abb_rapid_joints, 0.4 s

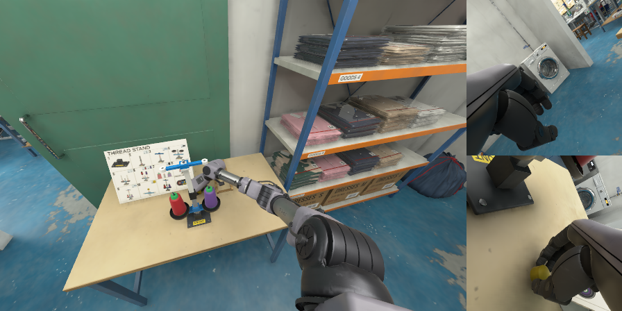R joints 16 46 70 73 -61 -78, 523 -578 19, 26 -23 -94, 65 76 -1, 18, tips 15 30 124, 22 62 125, 5 63 125, -12 43 56, -28 40 50. L joints -22 2 137 -5 -53 5, 409 291 120, 43 6 -90, -90 -4 -43, 25, tips 15 -27 124, 22 -67 125, 5 -67 125, -11 -40 66, -27 -38 59. Torso joints 369. Base. Head -75 40. Camera 182 -82 773, 20 -74 -64, -97 -26 0
T_ROB_R: MoveAbsJ [15.9,46.3,69.7,72.7,-60.9,-78.3], vmax, fine, tool0;
T_ROB_R: g_MoveTo 17.8;
T_ROB_R: Set_thumb [14.8,29.8,123.8];
T_ROB_R: Set_index [21.8,62.4,125.1];
T_ROB_R: Set_middle [5.0,62.9,124.9];
T_ROB_R: Set_ring [-11.8,43.1,55.8];
T_ROB_R: Set_little [-27.8,40.2,50.5];
T_ROB_L: MoveAbsJ [-22.0,2.1,137.0,-4.8,-53.0,5.0], vmax, fine, tool0;
T_ROB_L: g_MoveTo 24.7;
T_ROB_L: Set_thumb [14.5,-27.0,124.2];
T_ROB_L: Set_index [22.2,-66.8,125.3];
T_ROB_L: Set_middle [5.0,-66.5,125.4];
T_ROB_L: Set_ring [-11.3,-40.2,66.2];
T_ROB_L: Set_little [-27.0,-37.6,59.2];
Set_torso [369.2];
Set_base [0.0,0.0,0.0];
Set_head [-75.0,39.9];

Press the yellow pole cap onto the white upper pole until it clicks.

T_ROB_R: MoveAbsJ [15.5,52.5,77.0,78.5,-65.7,-73.8], vmax, fine, tool0;
T_ROB_R: g_MoveTo 3.1;
T_ROB_R: Set_thumb [17.9,49.8,117.3];
T_ROB_R: Set_index [20.8,52.4,122.1];
T_ROB_R: Set_middle [5.0,52.9,120.9];
T_ROB_R: Set_ring [-11.6,42.4,55.7];
T_ROB_R: Set_little [-27.3,39.5,51.0];
T_ROB_L: g_MoveTo 24.5;
T_ROB_L: Set_thumb [14.6,-26.9,124.2];
T_ROB_L: Set_index [21.9,-66.8,125.3];
T_ROB_L: Set_middle [5.0,-66.6,125.3];
T_ROB_L: Set_ring [-11.6,-40.8,65.6];
T_ROB_L: Set_little [-27.1,-37.5,59.3];
Set_base [-0.1,0.1,0.0];
